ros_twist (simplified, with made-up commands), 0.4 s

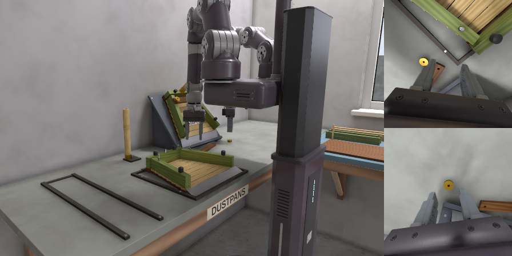R 355 -335 75, 0 0 -100, -51 86 0, 44. L 316 21 102, 0 1 -100, 81 59 1, 49. Base. Camera -456 922 388, 64 -74 -20, -75 -66 0

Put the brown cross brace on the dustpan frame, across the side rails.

right_twist: {linear: {x: 0.000, y: 0.000, z: 0.000}, angular: {x: 0.00, y: 0.00, z: 0.00}}
right_gripper: {position: 0.044}
left_twist: {linear: {x: 0.051, y: -0.183, z: -0.045}, angular: {x: 0.01, y: 0.00, z: -0.60}}
left_gripper: {position: 0.049}
cmd_vel: {linear: {x: 0.000, y: 0.000}, angular: {z: 0.000}}
